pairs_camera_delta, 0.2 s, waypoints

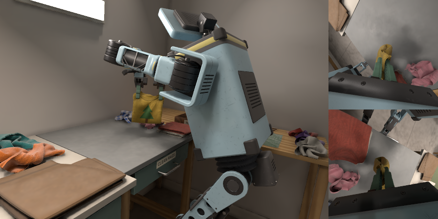R -20 -60 1165, -4 97 -24, 6 -24 -97, 8. L -144 -68 1157, -5 97 -23, -7 23 97, 9. Base. Camera 1192, 7 -98 -19

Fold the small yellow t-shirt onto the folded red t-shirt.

R: position x=+26 y=-3 z=+9 rotation rx=-0.9 ry=-7.4 rz=-1.8 grip=-2 | L: position x=+28 y=+0 z=-6 rotation rx=-1.5 ry=-7.5 rz=-1.5 grip=-2 | base forward=+0 left=+0 turn_left=+0.0
